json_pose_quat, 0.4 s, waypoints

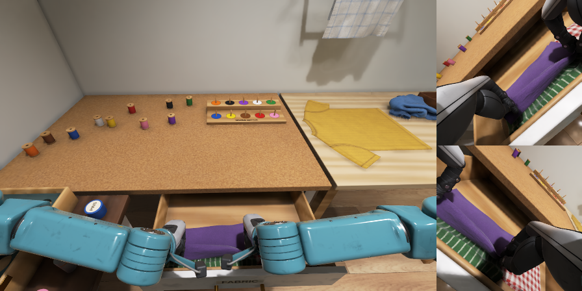R 418 -83 730, -11 0 -99, 99 1 -11, 0, tips 15 33 124, 21 44 124, 6 43 124. L 402 100 728, -12 0 -99, -99 -2 12, 0, tips 11 -58 118, 21 -42 122, 4 -69 123. Base. Head 0 40. Camera 201 0 1260, 76 0 -64, 0 -100 0
{"right": {"position": [0.418, -0.083, 0.730], "rotation": [0.037, -0.701, -0.711, 0.039], "gripper": 0.000, "thumb": [0.015, 0.033, 0.124], "index": [0.021, 0.044, 0.124], "middle": [0.006, 0.043, 0.124]}, "left": {"position": [0.402, 0.100, 0.728], "rotation": [0.044, 0.711, -0.700, -0.044], "gripper": 0.000, "thumb": [0.011, -0.058, 0.118], "index": [0.021, -0.042, 0.122], "middle": [0.004, -0.069, 0.123]}, "base": [0.000, 0.000, 0.000], "head": [0.000, 0.701]}

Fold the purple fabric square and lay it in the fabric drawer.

{"right": {"position": [0.415, -0.083, 0.729], "rotation": [0.049, -0.700, -0.710, 0.051], "thumb": [0.019, 0.063, 0.111], "index": [0.018, 0.028, 0.114], "middle": [0.005, 0.036, 0.120]}, "left": {"position": [0.396, 0.100, 0.727], "rotation": [0.062, 0.710, -0.699, -0.060], "thumb": [0.018, -0.071, 0.111], "index": [0.018, -0.029, 0.115], "middle": [0.004, -0.066, 0.123]}}
